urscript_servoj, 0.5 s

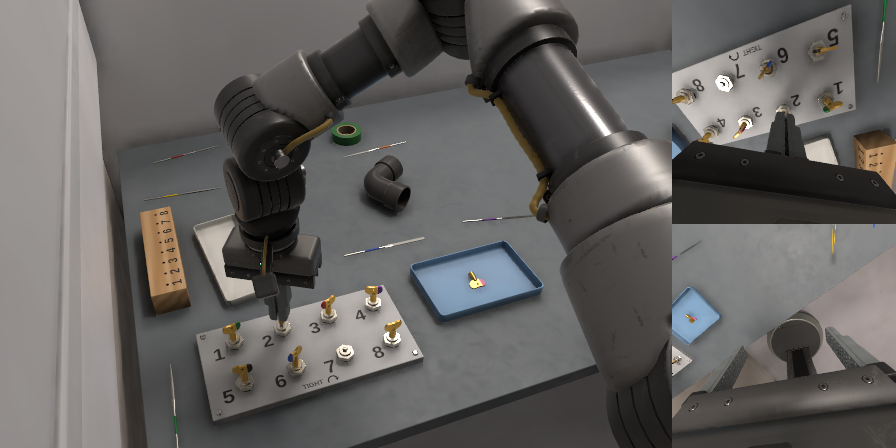R joints 142 -8 -132 103 -31 40 -157, 457 7 230, 0 0 -100, 0 -100 0, 110. L joints 111 14 115 107 56 11 -38, 378 578 60, 0 0 -100, 14 99 0, 2. Torso joints 686. Camera -122 464 637, 76 6 -65, 6 -100 -1
servoj([2.4718, -0.1435, -2.2996, 1.7904, -0.5359, 0.7067, -2.7358]) # right
rq_move(0) # right
servoj([1.9329, 0.2389, 2.0041, 1.8711, 0.9799, 0.1940, -0.6567]) # left
rq_move(251) # left
set_torso([0.686])

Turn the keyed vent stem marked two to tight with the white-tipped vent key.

servoj([2.0203, 0.1067, 1.9620, 2.1193, 0.9779, 0.1685, -0.7014]) # left
rq_move(254) # left
